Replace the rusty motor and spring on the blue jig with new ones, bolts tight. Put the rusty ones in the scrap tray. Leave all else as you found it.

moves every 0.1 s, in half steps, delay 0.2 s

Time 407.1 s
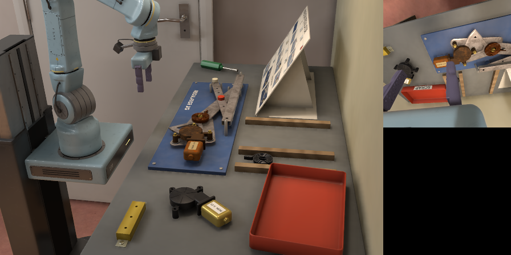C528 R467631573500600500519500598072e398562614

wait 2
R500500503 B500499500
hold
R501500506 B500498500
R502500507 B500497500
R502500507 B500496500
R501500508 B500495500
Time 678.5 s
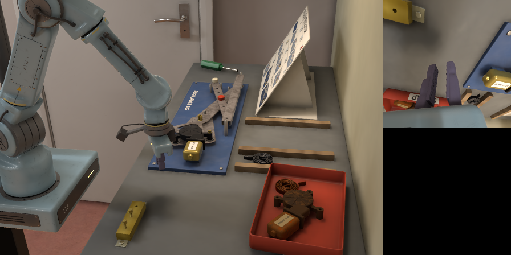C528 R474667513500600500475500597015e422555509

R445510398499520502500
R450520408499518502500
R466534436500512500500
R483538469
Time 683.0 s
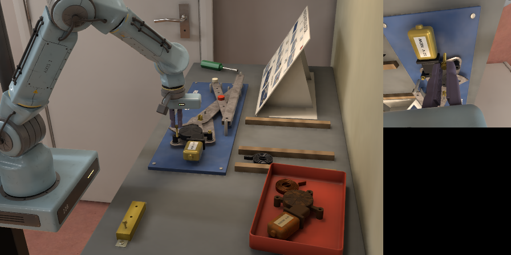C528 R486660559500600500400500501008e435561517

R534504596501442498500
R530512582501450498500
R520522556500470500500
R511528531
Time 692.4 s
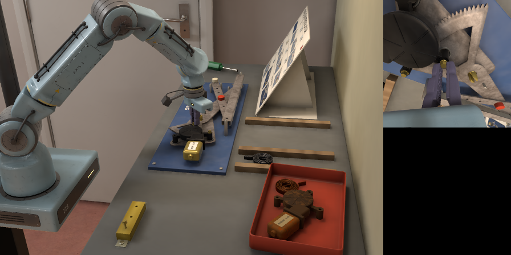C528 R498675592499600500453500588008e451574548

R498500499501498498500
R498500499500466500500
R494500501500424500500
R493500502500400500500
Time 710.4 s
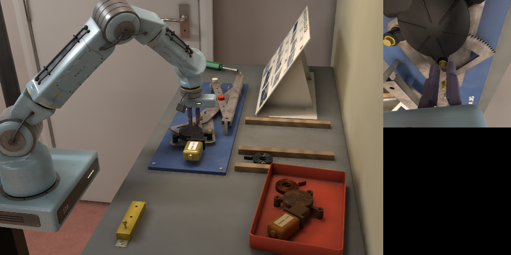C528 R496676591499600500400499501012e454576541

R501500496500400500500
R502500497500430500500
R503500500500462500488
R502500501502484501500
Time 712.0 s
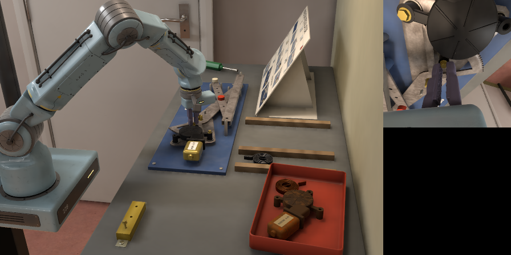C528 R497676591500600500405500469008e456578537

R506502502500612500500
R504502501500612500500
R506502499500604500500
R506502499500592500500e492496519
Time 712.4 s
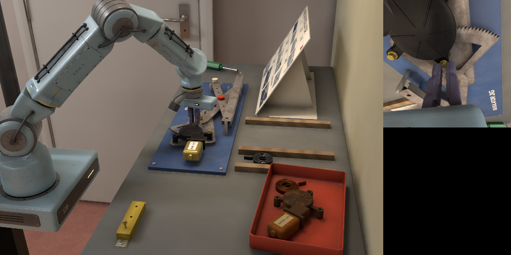C528 R498676592500600500414499550008e452575544

R503502500500568500500
R501502498500532500500
R500502500500508500510
R500502500500500500504
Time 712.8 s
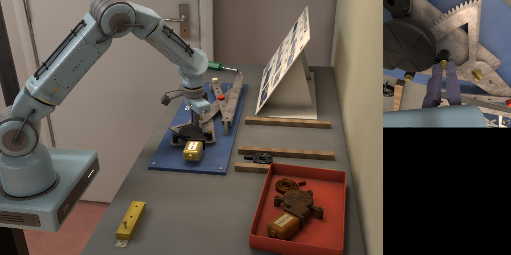C528 R498676591499600500457500590008e450574549

R497500500500478500500
R496500502500436500500
R493500502500406500500
R493500499500396500500
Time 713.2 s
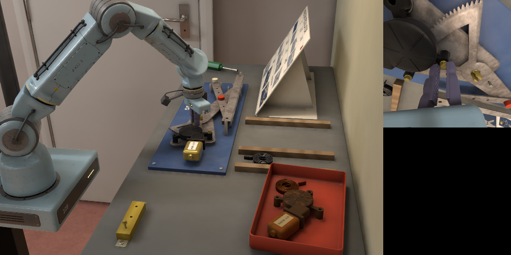C528 R498676592499600500447500585012e450574549

R494500498500394500500
R495500496500396500500
R495500496500394500500
R497500495500394500500
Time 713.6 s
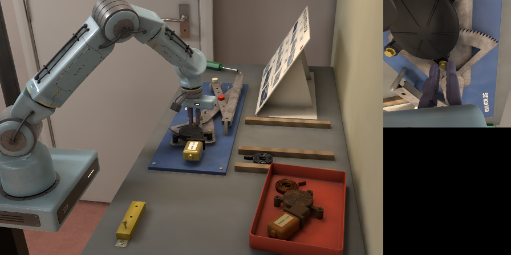C528 R497676591499600500401499512012e453576542

R498500493500394500500
R501500493500394500500
R501500496500410500500e515516471
R501500498500444500500
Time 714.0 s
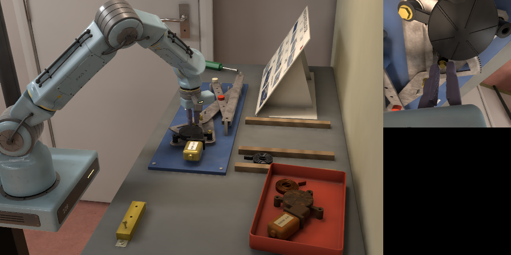C528 R496676590500600500416500445012e456577537

R501500498500474500488
R500500500502490501500
hold
hold
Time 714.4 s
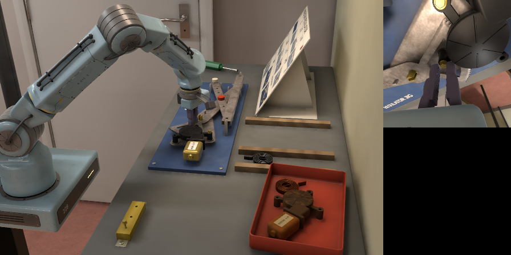C528 R496676590500600500443500418009e458580533

hold
hold
R500500500500522500500
R500500503500564500500
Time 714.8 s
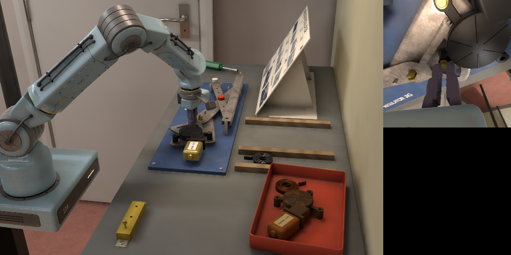C528 R496676590500600500443500418008e458580533

R502500504500594500500
R502500504500606500500
R503500505500608500500
R505500504500610500500
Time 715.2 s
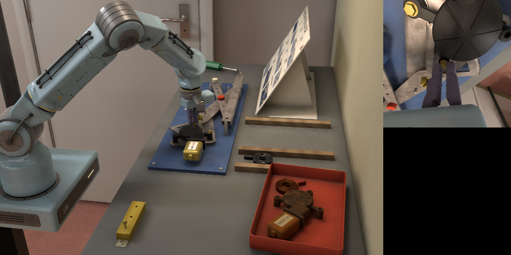C528 R497676591500600501406500467008e455577538

R505500504500612500500
R504502501500612500500
R504500501500612500500
R506500499500600500500
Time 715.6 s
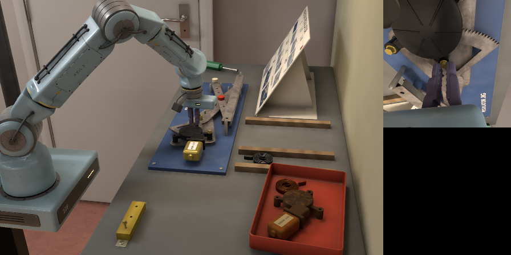C528 R497676592500600500408500539008e453576543

R504500498500586500500
R501500498500554500500e497500508
R500500500500520500510
R500500500500502500504
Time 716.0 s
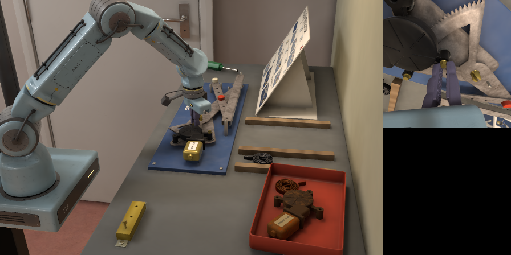C528 R498676591500600500457500590008e450574549

R500500500500496500500
R497500500500464500500
R493500502500420500500
R493500499500398500500
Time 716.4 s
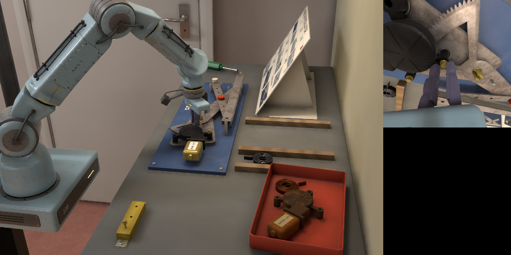C528 R498676592500600500454500589012e450574549

R493500499500394500500
R494500498500396500500
R495500496500394500500
R495502493500396500500
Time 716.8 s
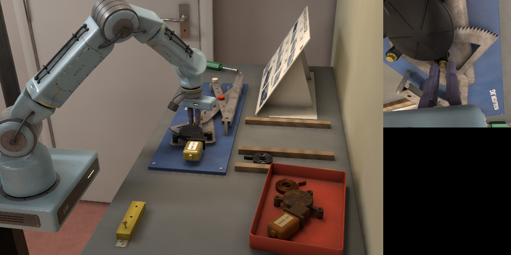C528 R497676592500600500406500534012e452575544

R498500493500394500500
R499500494500394500500
R501500496500398500500
R501500496500424500500
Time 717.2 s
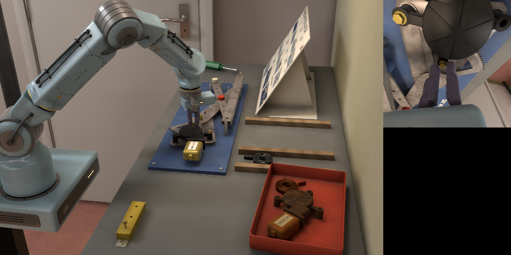C528 R496676590500600500415500447012e456578536

R501500498500458500488
R502500501500480500500
hold
R500500500
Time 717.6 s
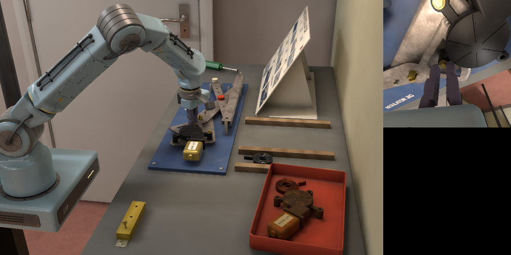C528 R496676590500600500442500419008e457580534

hold
hold
R500500500500504500500
R502500501500538500500
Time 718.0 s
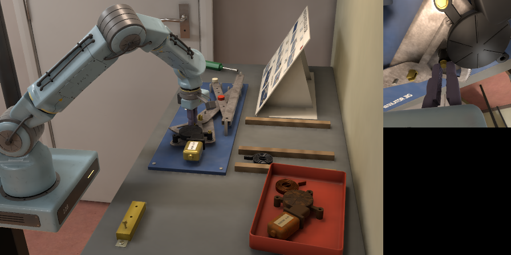C528 R496676590500600500443500418008e457580534

R500500503500580500500e493492515
R502500504500602500500
R502500504500606500500
R503500505500608500500
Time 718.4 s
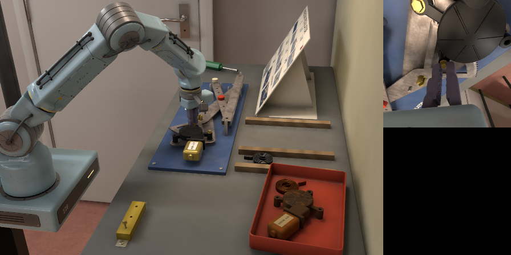C528 R496676590499600500416500446008e457579535

R505500504500610500500
R506500502500612500500
R504500501500612500500
R506500499500608500500
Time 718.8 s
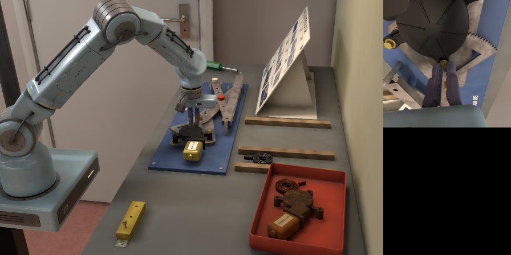C528 R497676592499600500407499537008e453576544

R504500498500596500500
R503500500500574500500
R501500498500540500500
hold
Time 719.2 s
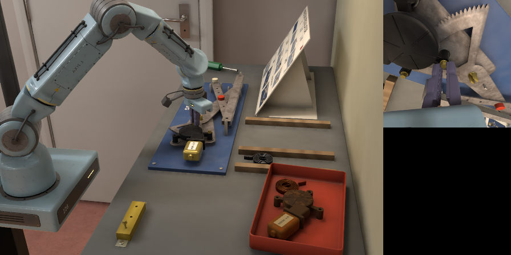C528 R498676591499600500454500589008e450574549

hold
R500500500500498500510
R500500500500498500504
hold
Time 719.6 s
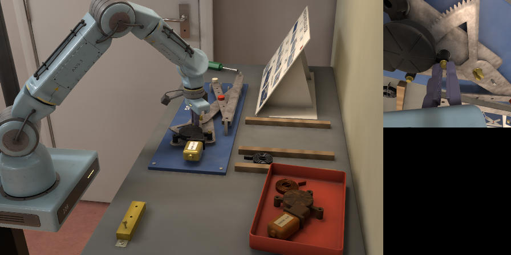C528 R499676591499600500458500591008e450574550

R497502498500468500500
R493500502500424500500
R492500501500400500500e515508468
R493500499500396500500
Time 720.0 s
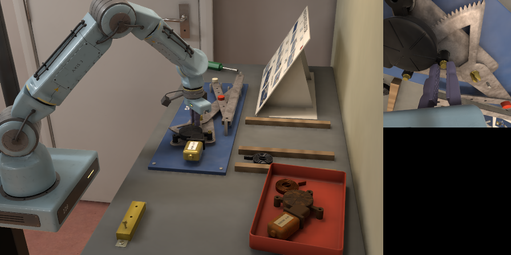C528 R498676592499600500442499582012e450574549

R495500496500394500500
R495500496500394500500
R497500495500394500500
R497500495501394498500
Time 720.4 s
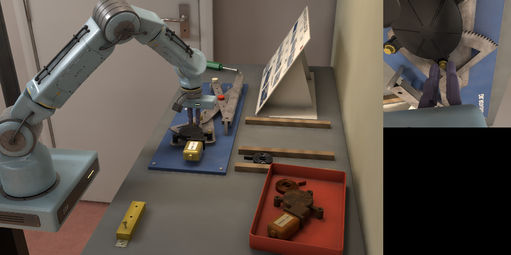C528 R497676591499600500401499516012e453576542

R499500494500394500500
R499500494500396500500
R502500497500420500500
R501500498500454500488
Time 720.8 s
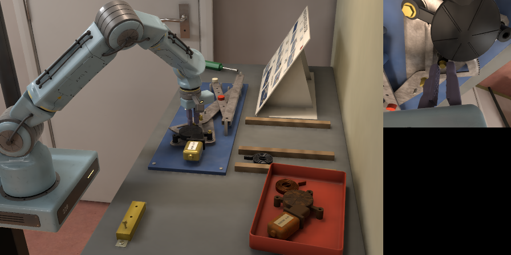C528 R496676590500600500420500440012e456578536

R502500501500480500500
hold
hold
hold
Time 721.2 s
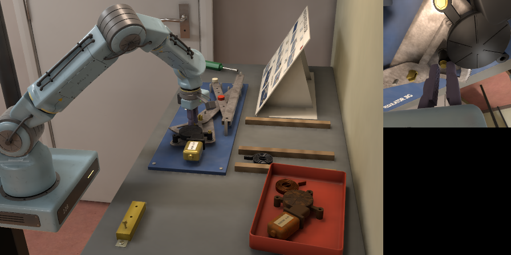C528 R496676590500600500443500418012e457580534

hold
hold
hold
hold
